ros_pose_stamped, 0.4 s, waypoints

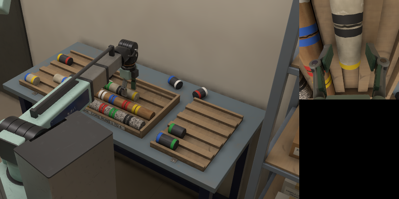R 204 -640 32, 0 0 -100, 11 -99 0, 60. Base. Camera -827 426 1082, 52 -61 -60, -76 -65 1
pose: {position: {x: 0.2038, y: -0.6398, z: 0.0323}, orientation: {x: 0.998, y: 0.057, z: -0.002, w: 0.001}}
gripper: {position: 0.0598}
base: {forward: 0.0000, left: 0.0000, turn_left: 0.000}

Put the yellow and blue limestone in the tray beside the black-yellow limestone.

pose: {position: {x: 0.2775, y: -0.6020, z: 0.0808}, orientation: {x: 0.998, y: 0.057, z: -0.002, w: 0.001}}
base: {forward: -0.0001, left: 0.0000, turn_left: 0.000}
